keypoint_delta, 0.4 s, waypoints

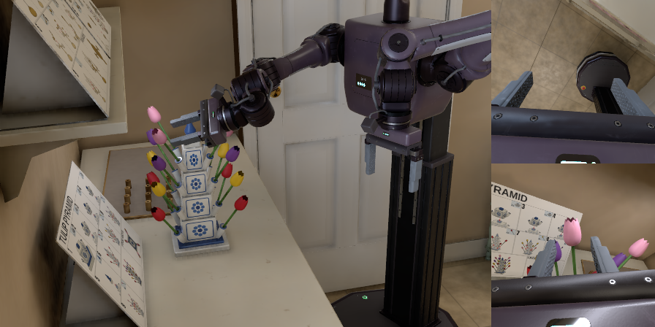R -189 490 1342, -95 28 12, -4 -52 85, 48. L 293 554 1178, 0 100 0, -60 0 80, 110. Base. Camera 852, -2 40 92, 100 5 0

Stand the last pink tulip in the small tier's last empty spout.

R480456508501503495501510499 L500500500500500499500500499 B500500500
